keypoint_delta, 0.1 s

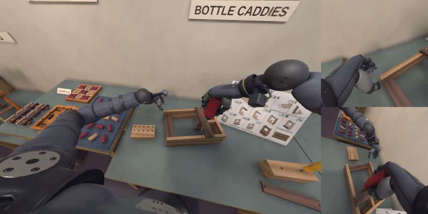R 212 333 294, 0 100 0, -72 0 69, 36, tips 15 21 124, 21 73 125, 3 71 125, -13 69 121, -27 68 109. L 10 505 480, 37 93 0, -7 2 -100, 38, tips 15 -20 124, 21 -74 125, 4 -73 125, -13 -74 122, -28 -76 109. Base. Head 20 47. Camera 656, 0 73 68, 100 0 0

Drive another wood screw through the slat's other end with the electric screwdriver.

R540505495487500506513501490t502535488i499479494m500490497r501495499l500500500 L521523502515495509504497501t500500500i500500500m500501500r500500500l500500500 B500500500
